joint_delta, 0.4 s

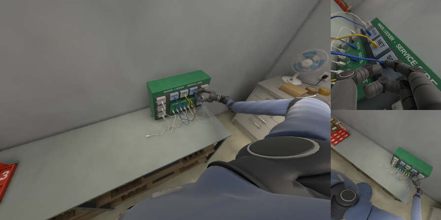R joints 35 74 -79 73 46 49 128, 762 -636 273, 69 72 4, 42 -44 79, 0, tips 0 -21 168, 15 4 171, -15 -25 119. Torso joints 930. Base. Head -24 47. Camera 126 -44 926, 62 -27 -73, -40 -92 -1

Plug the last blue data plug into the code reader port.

R502500499501497497497501t500521493i500479488m500500500 B500500500
